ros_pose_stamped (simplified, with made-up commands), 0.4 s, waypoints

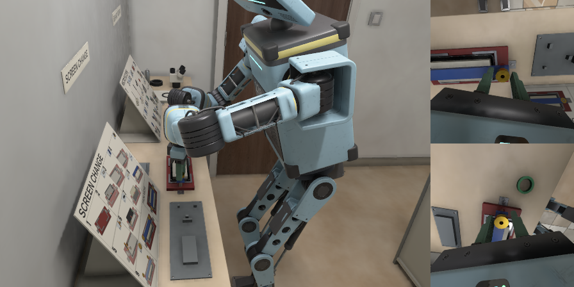R 381 -135 827, 0 -1 -100, -92 -39 0, 37. L 384 63 833, 0 0 -100, 29 96 0, 37. Base. Camera 437 1093 1518, -14 -87 -48, -99 13 6
right_pose: {position: {x: 0.3813, y: -0.1352, z: 0.8274}, orientation: {x: 0.834, y: -0.551, z: 0.003, w: 0.001}}
right_gripper: {position: 0.0372}
left_pose: {position: {x: 0.3836, y: 0.0632, z: 0.8332}, orientation: {x: -0.146, y: -0.989, z: 0.001, w: 0.000}}
left_gripper: {position: 0.0371}
base: {forward: 0.0000, left: 0.0000, turn_left: 0.000}

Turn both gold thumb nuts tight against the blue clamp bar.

right_pose: {position: {x: 0.3818, y: -0.1322, z: 0.8288}, orientation: {x: 0.970, y: -0.244, z: 0.005, w: -0.002}}
left_pose: {position: {x: 0.3839, y: 0.0630, z: 0.8339}, orientation: {x: 0.190, y: -0.982, z: 0.001, w: -0.001}}
base: {forward: -0.0001, left: 0.0002, turn_left: -0.001}
